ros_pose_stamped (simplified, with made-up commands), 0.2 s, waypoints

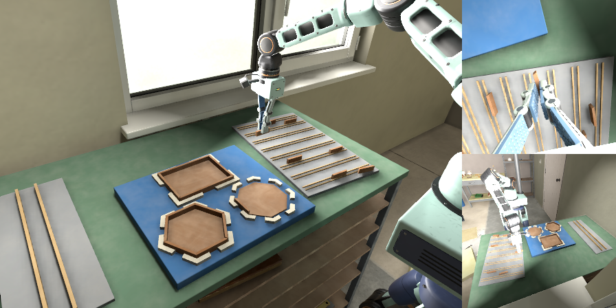R 648 -102 91, 0 0 -100, 99 -11 0, 5. Base. Camera -1 645 620, 61 -57 -55, -66 -75 4
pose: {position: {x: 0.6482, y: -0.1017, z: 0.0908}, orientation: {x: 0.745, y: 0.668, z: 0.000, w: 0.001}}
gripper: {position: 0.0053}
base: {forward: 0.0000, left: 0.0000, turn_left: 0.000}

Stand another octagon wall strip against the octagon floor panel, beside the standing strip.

pose: {position: {x: 0.6194, y: -0.0531, z: 0.0948}, orientation: {x: 0.693, y: 0.721, z: 0.000, w: 0.001}}
gripper: {position: 0.0000}
base: {forward: 0.0000, left: 0.0002, turn_left: 0.000}
